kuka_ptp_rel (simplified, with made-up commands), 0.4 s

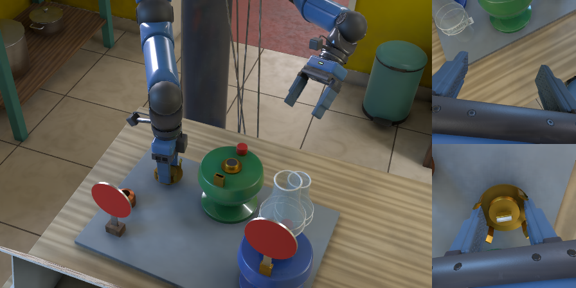R joints 8 14 79 0 -93 -69, 517 -275 47, 0 0 -100, -88 48 0, 54. L joints -2 0 107 39 -78 103, 524 64 185, 40 -63 -66, -91 -27 -30, 94. Torso joints 833. Base. Camera 1480 -463 1040, -70 22 -68, 28 96 3

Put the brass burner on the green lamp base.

R: PTP_REL {A1 -0.04, A2 -0.22, A3 0.25, A4 -0.04, A5 0.21, A6 0.03}
R: GRIP(33.9)
